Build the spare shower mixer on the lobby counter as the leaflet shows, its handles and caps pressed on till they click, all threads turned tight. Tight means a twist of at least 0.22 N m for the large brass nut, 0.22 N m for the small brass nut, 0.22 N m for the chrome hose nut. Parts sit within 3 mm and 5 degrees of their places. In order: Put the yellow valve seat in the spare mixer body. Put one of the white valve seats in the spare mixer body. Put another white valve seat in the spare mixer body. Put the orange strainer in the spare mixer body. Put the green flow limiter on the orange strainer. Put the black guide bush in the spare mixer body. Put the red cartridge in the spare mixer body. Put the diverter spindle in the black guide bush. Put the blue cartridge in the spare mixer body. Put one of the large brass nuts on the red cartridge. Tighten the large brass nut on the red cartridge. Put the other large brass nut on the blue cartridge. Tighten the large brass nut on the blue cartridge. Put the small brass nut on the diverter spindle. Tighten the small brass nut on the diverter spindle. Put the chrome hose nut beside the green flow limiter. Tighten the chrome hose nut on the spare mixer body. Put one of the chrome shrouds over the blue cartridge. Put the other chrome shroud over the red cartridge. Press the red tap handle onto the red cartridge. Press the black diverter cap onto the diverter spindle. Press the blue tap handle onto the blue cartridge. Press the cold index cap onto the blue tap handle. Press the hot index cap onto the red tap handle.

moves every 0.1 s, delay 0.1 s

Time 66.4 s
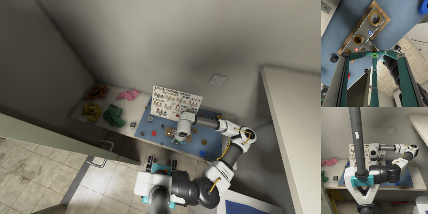C559 R536721302500600500491500400014t500486699i512506699m488507699e622658292

Rt500503499i496498498m504498498
Rt500501500i499500500m500500501
Rt500499500i501500500m499501500
Rt500498500i501500500m499501500
Rt500497500i502501500m498501500
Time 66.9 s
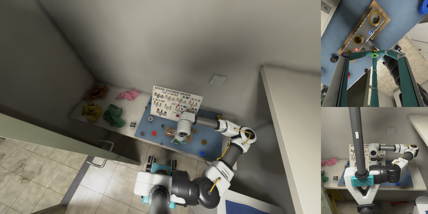C559 R536721302500600500491500400018t500484699i514507700m487508700e622658292

R499498499t500497500i502501500m498501500
R499492499t500497500i503502500m497502500
R499486499
R498482499
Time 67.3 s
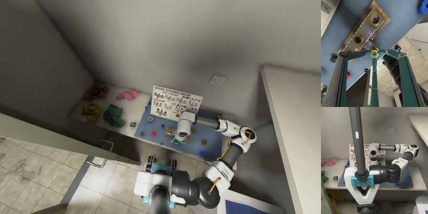C559 R536720302500600500491500400025t500481699i516509700m484510700e622657292

R498482499i501501500m499500500
R498487499t500499501
hold
hold
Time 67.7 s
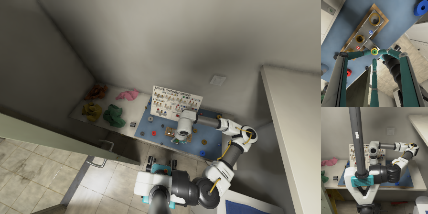C559 R536715302500600500491500400027t500480700i517510700m483510700e622655293

R499498499
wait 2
R496490499t500498500i502501500m498501500
R489483498
R469483496i501501500
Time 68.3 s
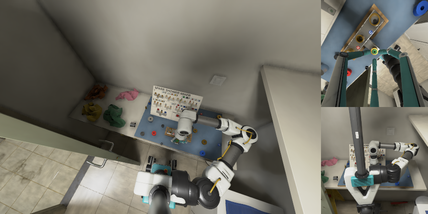C559 R535714302500600500491500400029t500479700i518510700m482511700e621654294

R448492494
R430508493500500500500
R424522492
R433535492e439515539
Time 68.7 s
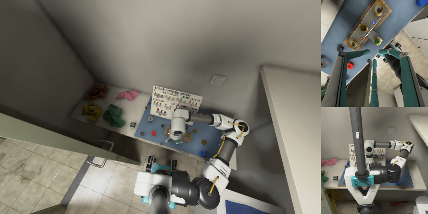C559 R520712301501600500491500400031t500478700i519511700m481511700e603653309

R449541493
R469539495
R485532496
R494520498
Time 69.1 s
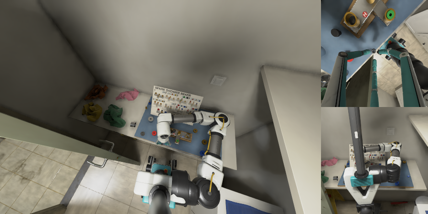C559 R506725300501600500491500400031t500478700i519511700m481511700e591659316

hold
R499503499
hold
hold
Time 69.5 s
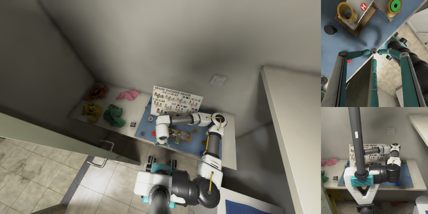C559 R505729299500600500491500400031t500478700i519511700m481511700e591660316

R499504500
R499510501
R499518501
R499522500
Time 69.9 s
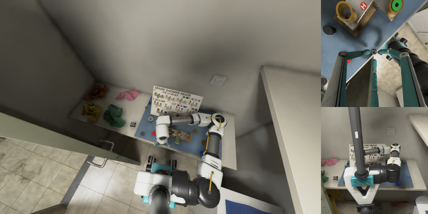C559 R505731300500600500491500400031t500478700i519511700m481511700e591662316

R499521499
R499516499
R498510499
R499505499
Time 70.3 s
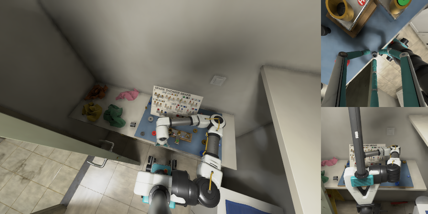C559 R504737300500600500491500400031t500478700i519511700m481511700e591666315

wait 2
R499498499
R499497499t500500499
R499496499
Rt500504500i497498500m503498500
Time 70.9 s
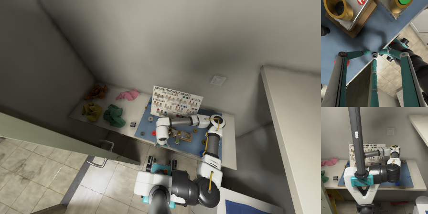C559 R504737300500600500491500400031t500478699i519511700m481511700e591665315

Ri495497500m505497500
Rt500504501m505497500
Rt500505500i495497500m505497500
Rt500506500i495497500m505497500
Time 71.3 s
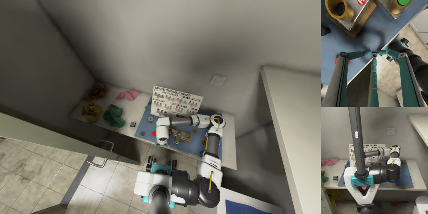C559 R504737300500600500491500400018t500484700i514508700m487508700e591665315

Rt500506500i495497500m505497500
R499498499t500503498i496498498m504498498
R499493499t500507497i491495496m509495496
R499487499i491494496m510494496
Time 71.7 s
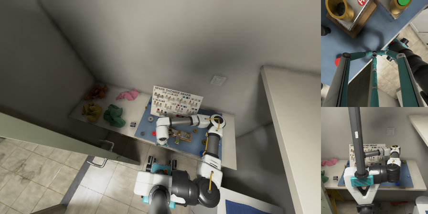C559 R505736300500600500491500400015t500486700i512507700m488507700e591665315

R499483499
R498482499m508494497
R498487499
hold
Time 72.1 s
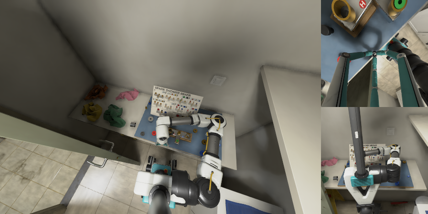C559 R504731300500600500491500400014t500486699i512507699m489507700e591662316

hold
hold
hold
R505492503
R514485507
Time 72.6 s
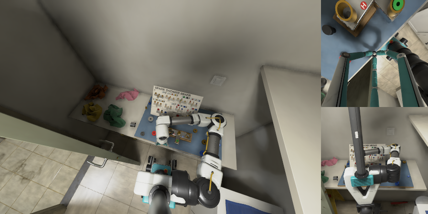C559 R505730300500600500491500400014t500486699i512507699m489507700e591662316

R532477517
R549473526
R563471533
R570471537
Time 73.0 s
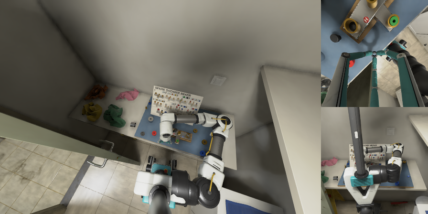C559 R515724305500600500491500400014t500486699i512507699m489507700e606658308

R569475535
R561480531
R544492523
R527502515
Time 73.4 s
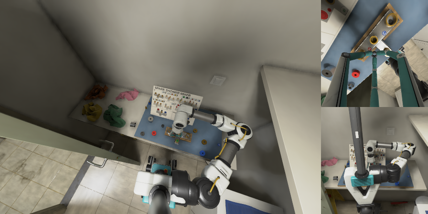C559 R537717317499600500491500400014t500486699i512507699m489507700e621655293

R513506507
hold
hold
hold
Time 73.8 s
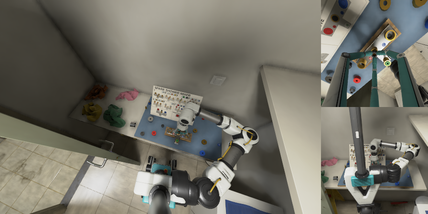C559 R541718319500600500491500400014t500486699i512507699m489507700e623656291

hold
R499503499501500500500
R498506498
R499508498e503502496
R499508499m507493497e504501496
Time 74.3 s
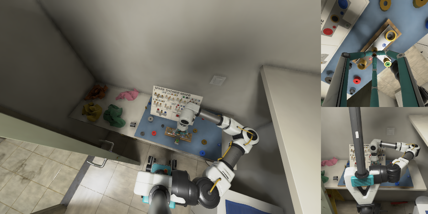C559 R541720319500600500491500400014t500486699i512507699m489507700e624657291

hold
hold
R499500499
hold
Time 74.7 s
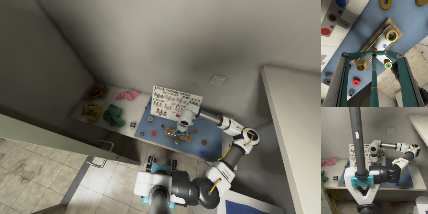C559 R541721319500600501491501400014t500486700i511507699m488506700e624656290

hold
Rt500504499i496497499m504497499
R498500498t500501500i500500501m501500500
Rt500499500i501501500m499501500
Rt500498500i501501500m498501500
R499500499t500498500i502502500m498501500
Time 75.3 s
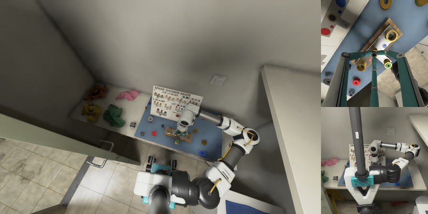C559 R541721319500600501491501400017t500484700i513508700m487507700e624656290

R499498500500501500500t500497500i502501500m498501500
R499492500t500496500i504502500m496502500
R499486499t500498500
R499482499500500500500
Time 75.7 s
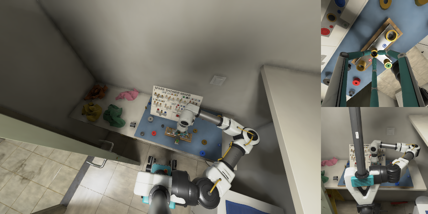C559 R541720319500600500490500400025t500480700i516509700m484509700e624655290

R498482498
R498487499
hold
R499496499
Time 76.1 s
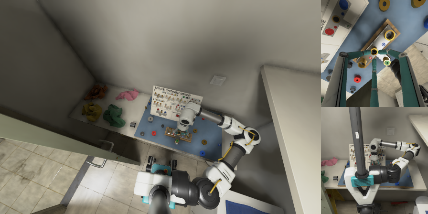C559 R541715318500600500490500400027t500480700i517510700m483509700e624653290

hold
hold
hold
R499492499t500501500i500499500m501500500
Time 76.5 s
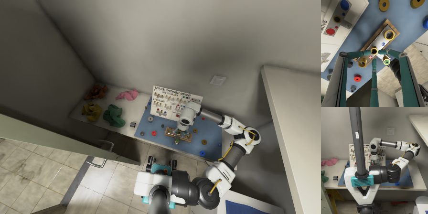C559 R541715318500600500490500400027t500480700i517510700m483509700e624653290

R499486499
R498481499
R498481499
R498486499
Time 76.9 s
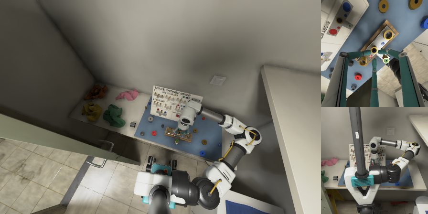C559 R541711318500600500490500400025t500481700i517509700m483509700e623651291

hold
hold
hold
hold
B496500502
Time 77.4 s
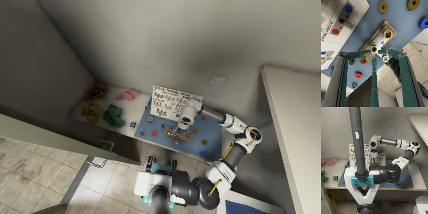C559 R541709318500600500490500400025t500481700i517509700m483509700e623650291

B486500509
B471501519
R498498497 B457501529
B446501535
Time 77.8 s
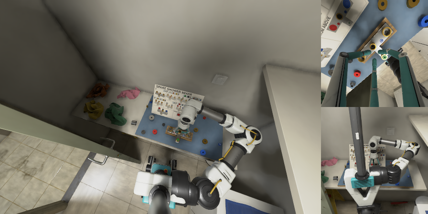C559 R540709318500600500490500400025t500481700i517509700m483509700e622650290

B440501539
B438501540
B442500537
B450500532
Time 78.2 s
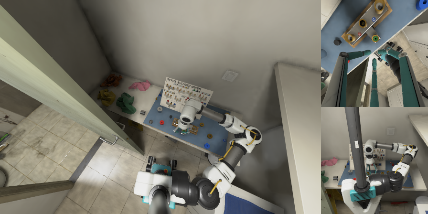C559 R541709319500600500490500400025t500481700i517509700m483509700e624650291

B463501524
B477501515
B492500508
B503500512
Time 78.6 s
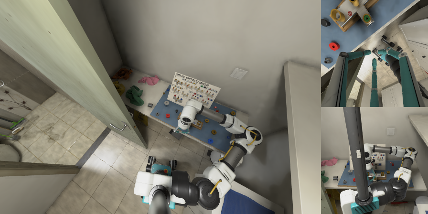C559 R541709319500600501490501400025t500481700i517509700m483509700e624650292

B509501525
B511502541
B514503555
B517503565
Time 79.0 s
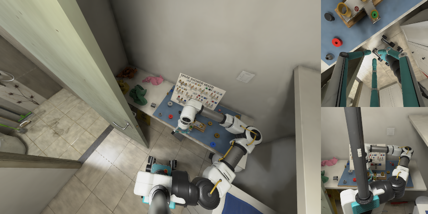C559 R540709319499600500490500400025t500481700i517509700m483509700e621650295

B518503572
B519503575
B519503574
B518503570
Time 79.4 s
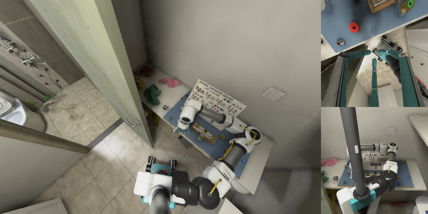C559 R540709319500600500490500400025t500481700i517509700m483509700e621650296

B515502562
B512502551
B509501537
B505501521
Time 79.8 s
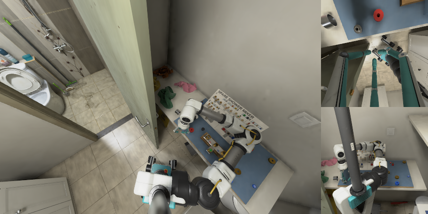C559 R541709318500600500490500400025t500481700i517509700m483509700e623650292

hold
hold
hold
hold
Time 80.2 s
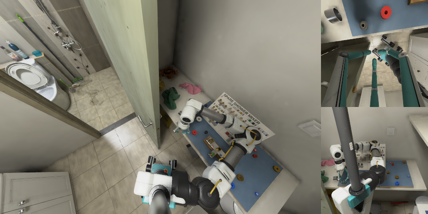C559 R541709318500600500490500400025t500481700i517509700m483509700e624650291

hold
hold
R505492497500501500500t500501500i499500500m501500500
R515486494500503500500
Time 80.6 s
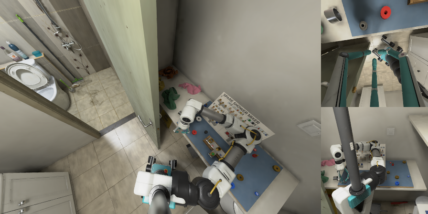C559 R541709318500600500490500400025t500481700i517509700m484509700e624650291

R535484487500506500500
R556488479500508500500
R573494474500510500500
R582499470500511500500
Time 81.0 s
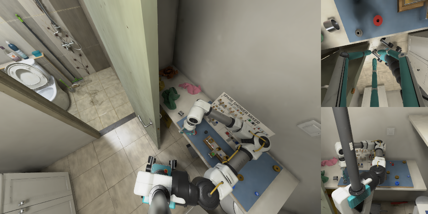C559 R556705313499600501483500401024t500482700i516509700m484509700e634650275

R586502468500511499500
R586503468500511499500
R587502468500511499500
R586502468499512499500
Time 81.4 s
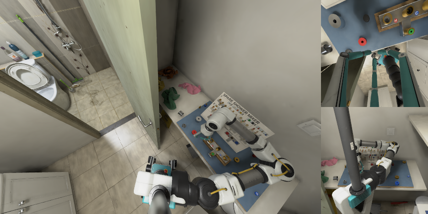C559 R586706303499600501470500405024t500482700i516509700m484509700e644652244

R587502468499512499500
R587503469499512499500
R587503469500511499500e492501419
R587503469500511499500
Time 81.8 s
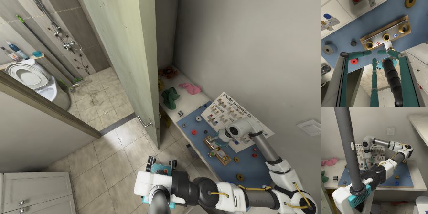C559 R610707295499600500459500409024t500482700i516509700m484509700e644652215

R587502468500511499500
R587503468500512499500
R588503469500512499500e487501457
R588503470500512499500e489500468
